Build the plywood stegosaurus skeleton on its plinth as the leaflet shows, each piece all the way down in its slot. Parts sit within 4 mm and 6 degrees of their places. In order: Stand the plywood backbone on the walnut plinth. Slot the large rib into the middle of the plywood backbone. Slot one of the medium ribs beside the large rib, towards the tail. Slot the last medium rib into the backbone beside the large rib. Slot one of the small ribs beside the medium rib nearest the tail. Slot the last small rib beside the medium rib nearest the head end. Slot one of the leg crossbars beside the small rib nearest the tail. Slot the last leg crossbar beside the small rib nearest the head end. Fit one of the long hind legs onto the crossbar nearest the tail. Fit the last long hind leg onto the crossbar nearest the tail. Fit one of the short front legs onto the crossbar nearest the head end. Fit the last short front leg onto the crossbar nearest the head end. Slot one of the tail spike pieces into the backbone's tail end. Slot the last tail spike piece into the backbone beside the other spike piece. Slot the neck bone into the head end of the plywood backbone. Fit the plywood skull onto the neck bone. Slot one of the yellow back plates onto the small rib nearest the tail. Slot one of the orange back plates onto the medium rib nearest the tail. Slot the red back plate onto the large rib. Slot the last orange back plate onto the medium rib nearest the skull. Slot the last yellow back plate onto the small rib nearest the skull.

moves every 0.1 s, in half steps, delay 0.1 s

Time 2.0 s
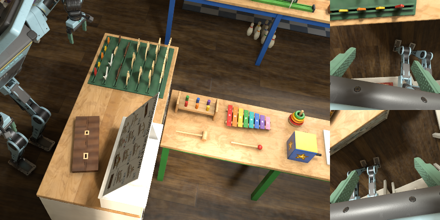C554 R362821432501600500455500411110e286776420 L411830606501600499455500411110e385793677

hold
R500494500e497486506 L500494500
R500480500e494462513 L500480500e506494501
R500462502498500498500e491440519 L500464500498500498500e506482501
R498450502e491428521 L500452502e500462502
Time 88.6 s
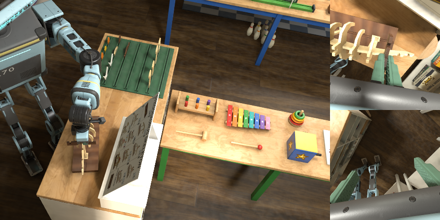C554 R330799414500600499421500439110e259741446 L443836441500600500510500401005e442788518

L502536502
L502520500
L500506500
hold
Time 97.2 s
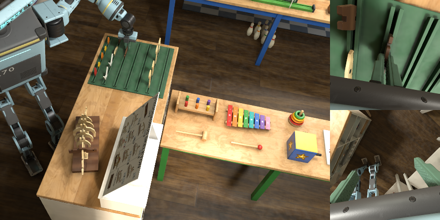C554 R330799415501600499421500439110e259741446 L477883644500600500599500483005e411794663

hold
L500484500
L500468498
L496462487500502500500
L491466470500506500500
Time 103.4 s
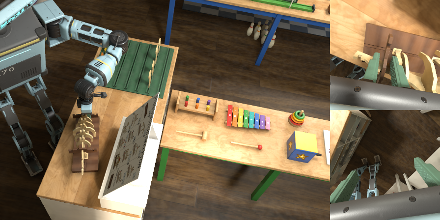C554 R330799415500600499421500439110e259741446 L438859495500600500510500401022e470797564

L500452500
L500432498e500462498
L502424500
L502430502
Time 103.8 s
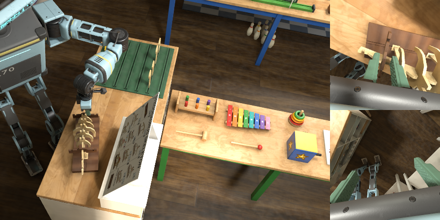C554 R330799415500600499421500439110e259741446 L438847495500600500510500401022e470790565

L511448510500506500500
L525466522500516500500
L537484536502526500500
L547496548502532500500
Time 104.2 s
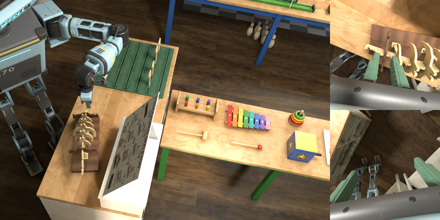C554 R330799414501600499421500439110e259741446 L441836498500600500502500400022e471787571

L552502553500536502500
L554504555500538502500
L554506555500538500500
L554506553502536500500e497500568
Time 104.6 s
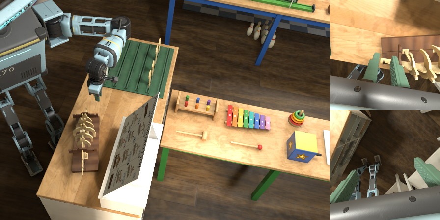C554 R330799415501600499421500439110e259741446 L453837510500600499474499403022e472789586

L554506553502536500500
L554504553500538500500
L554504555500538500500
L554506555502538500500
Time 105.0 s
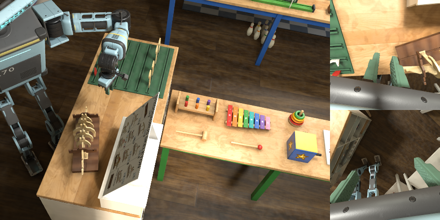C554 R330799415501600499421500439110e259741446 L465838522500600499448499415022e470790600

L554506555502538500500
L554506553500538500500
L554504553500536500500
L554504555500536500500
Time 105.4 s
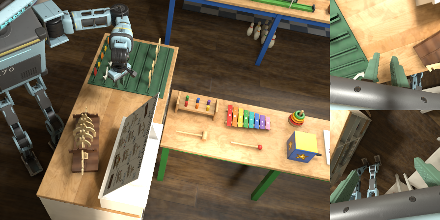C554 R330799415501600499421500439110e259741446 L477839534499600500426499433022e467791611

L554506555500538500500
L554506555500538498500
L554504553500538498500
L554504553502538500500
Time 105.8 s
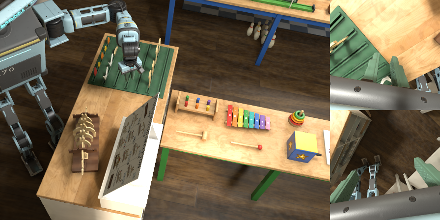C554 R330799415501600499421500439110e259741446 L489840546500600500410500456022e463792620

L554506553502538500500
L556506555500538500500
L556506555500536500500
L554506553500536500500
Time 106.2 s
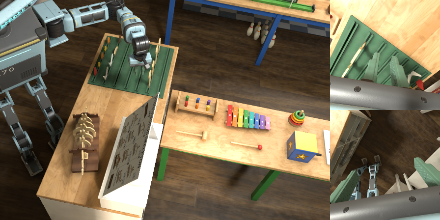C554 R330799415501600499421500439110e259741446 L501841558500600500401500483022e461792624

L551506551500536500500
L545506546500534500500
L538508538500528500500
L528514529500520498500
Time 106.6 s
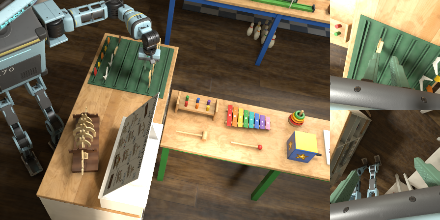C554 R330799415501600499421500439110e259741446 L511843569500600500400500509022e460792626

L518520517500512498500
L507524507
L502520502
hold
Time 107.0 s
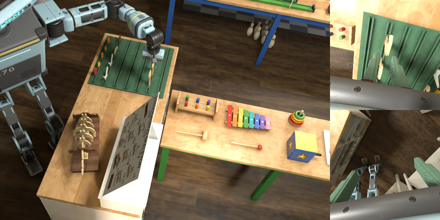C554 R330799415501600499421500439110e259741446 L515847572500600500401500517022e459793626

hold
hold
hold
L494510497
L489520492
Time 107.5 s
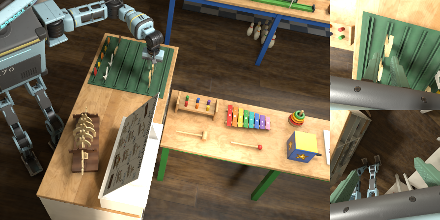C554 R330799415501600499421500439110e259741446 L515848572501600500401501516022e459793626

L491528494
L496532497
L500532500
L500526500
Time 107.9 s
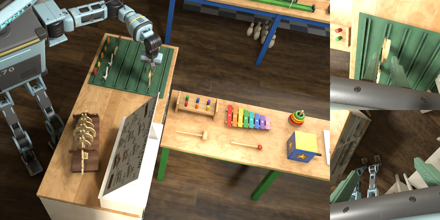C554 R330799415501600499421500439110e259741446 L513854571500600500401500516022e459793626

L500514500
hold
L500500500
L500500500500500500478
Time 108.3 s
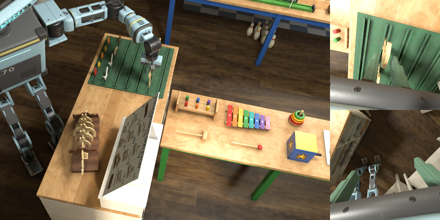C554 R330799415501600499421500439110e259741446 L513857571500600500401501516022e460793626

hold
hold
hold
hold
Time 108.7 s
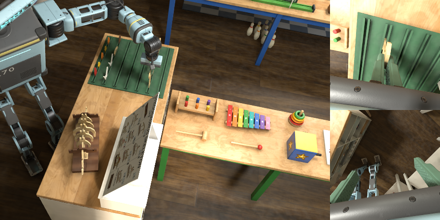C554 R330799415501600499421500439110e259741446 L513857571500600500401501516005e460793626

hold
L500482500
L498464498
L493458491
L485458477502498500500
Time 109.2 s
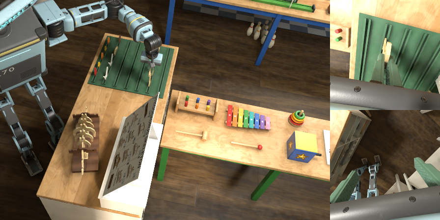C554 R330799415501600499421500439110e259741446 L513851571501600500401501516005e459793626

L467456450500496500500
L453454428500496500500
L444456416500496500500
L443458414500494502500
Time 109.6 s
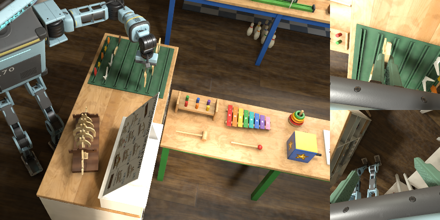C554 R330799415500600499421500439110e259741446 L503841557501600500401501513005e462793621

L443460414500494502500
L443460414500496500500e525492443
L441462414500496500500e524488439
L441460414500494500500
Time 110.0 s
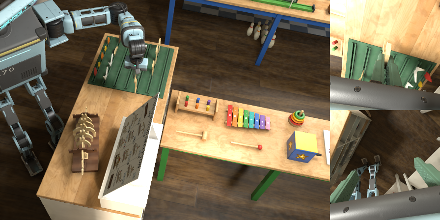C554 R330799415500600499421500439110e259742446 L490832538500600500400500510005e467791609

L441460414500494500500
L443460414500496500500
L443462414500496500500
L443462412498494500500
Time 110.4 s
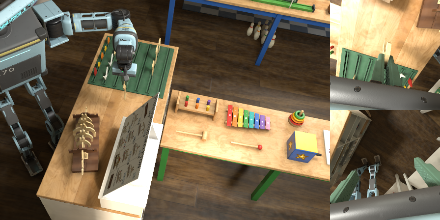C554 R330799415500600499421500439110e259741446 L478824519500600501400500506005e471789592

L441462412498494500500e503478415
L441460414500494500500e496468408
L443460414500496500500e490456411
L443462414500496500500e483454412
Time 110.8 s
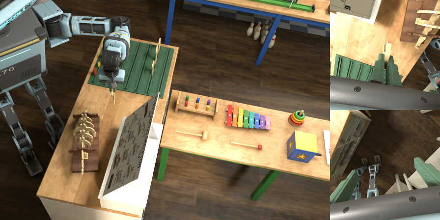C554 R330799415500600499421500439110e259741446 L465815499500600501400500501005e471782572

L443462414498494500500e477452415
L441462414498494500500e469452414
L441464414498496500500e463460413
L441466412498496500500
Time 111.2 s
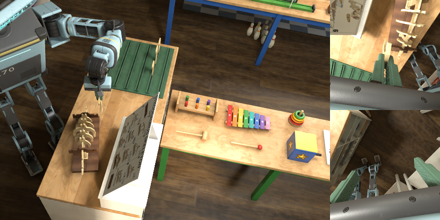C554 R330799415500600499421500439110e259741446 L452806480500600500400500498005e464772553

L443468412500494500500
L441470412500494500500
L439484409498494500500
L439502411
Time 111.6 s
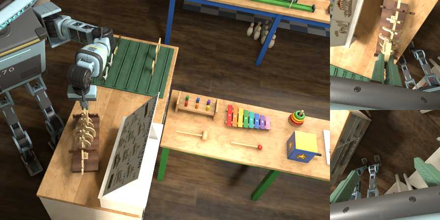C554 R330799415500600499421500439110e259741446 L439801461500600501400500493005e451768533

L444530418498496498500e437506427
L453556428498496498500e447518441
L466580448498496500500e470536461
L479596468e491548478
